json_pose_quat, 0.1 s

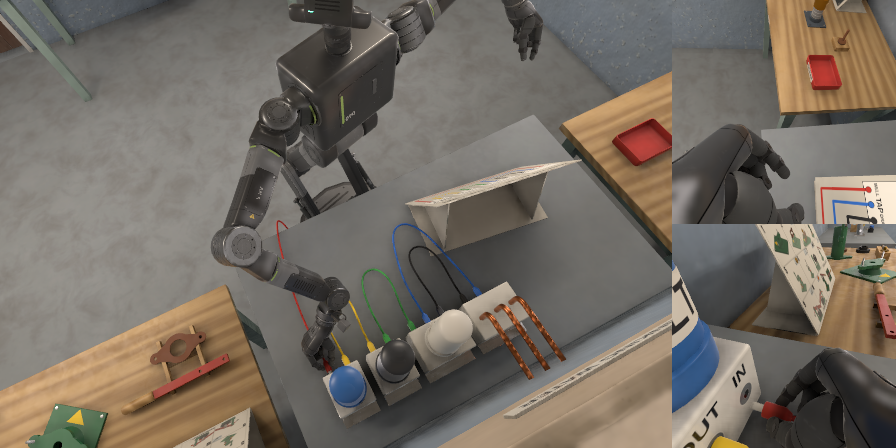R 466 -519 853, 60 -16 -78, -25 -97 0, 2, tips 17 35 124, 16 59 125, 6 44 70, -10 40 61, -21 40 55. L 287 430 1204, 53 -46 -71, -13 -88 46, 16, tips 15 -25 124, 16 -69 126, 7 -43 74, -10 -40 66, -21 -39 59. Base. Camera 629 -528 2089, -34 24 -91, 67 74 -6
{"right": {"position": [0.466, -0.519, 0.853], "rotation": [0.043, 0.937, -0.118, 0.327], "gripper": 0.002, "thumb": [0.017, 0.035, 0.124], "index": [0.016, 0.059, 0.125], "middle": [0.006, 0.044, 0.070], "ring": [-0.010, 0.040, 0.061], "little": [-0.021, 0.040, 0.055]}, "left": {"position": [0.287, 0.430, 1.204], "rotation": [0.249, 0.925, 0.006, 0.288], "gripper": 0.016, "thumb": [0.015, -0.025, 0.124], "index": [0.016, -0.069, 0.126], "middle": [0.007, -0.043, 0.074], "ring": [-0.010, -0.040, 0.066], "little": [-0.021, -0.039, 0.059]}, "base": [0.000, 0.000, 0.000]}

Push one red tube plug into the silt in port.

{"right": {"position": [0.465, -0.518, 0.850], "rotation": [0.041, 0.938, -0.117, 0.324], "gripper": 0.000, "thumb": [0.021, 0.074, 0.101], "index": [0.024, 0.019, 0.100], "middle": [0.006, 0.044, 0.067], "ring": [-0.010, 0.040, 0.059], "little": [-0.021, 0.040, 0.054]}, "left": {"index": [0.016, -0.070, 0.126]}}
